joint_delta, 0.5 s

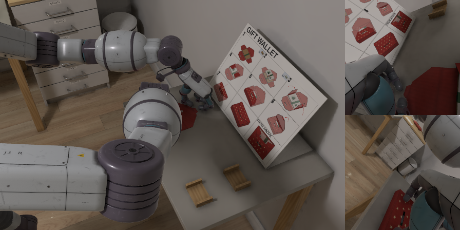R joints 90 9 -113 86 87 -26 -33, 585 256 862, 25 7 -97, -25 97 1, 42, tips 20 15 150, 21 102 152, 9 54 93. L joints 40 35 -27 80 50 -61 -17, 758 315 820, -1 7 -100, -86 51 4, 7, tips 24 -39 133, 26 -78 135, 9 -54 93. Torso joints 554. Camera 491 -621 1820, 13 67 -73, 98 -18 0

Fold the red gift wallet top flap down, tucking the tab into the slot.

R501499497500496498503499t502499499i501498500m500500500 L456514524543504551506501t500501500i500499501m500500500
